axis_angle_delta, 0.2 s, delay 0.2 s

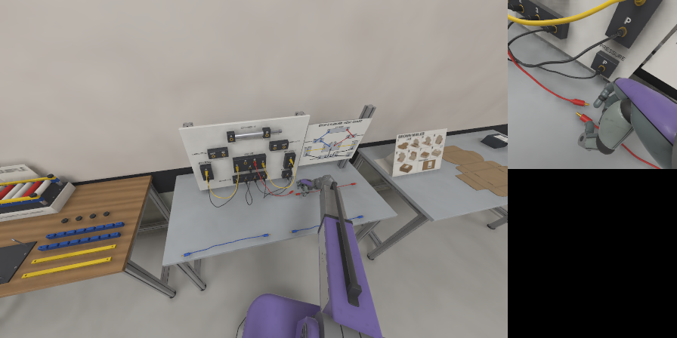R 770 43 45, -13 23 -96, 85 53 1, 12, tips 17 26 104, 17 69 105, 6 37 86, -9 31 78, -18 32 70. Base. Camera 37 188 920, 70 15 -70, 21 -98 0

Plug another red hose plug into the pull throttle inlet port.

position: 2.1 4.2 -3.1; rotation: -0.17 0.03 0.98 3.7; gripper: 1.2; thumb: 0.0 -0.1 0.0; index: 0.0 0.0 0.0; middle: 0.0 0.0 0.0; ring: 0.0 0.0 -0.1; little: 0.1 0.0 0.0
base: 0.0 0.0 0.0
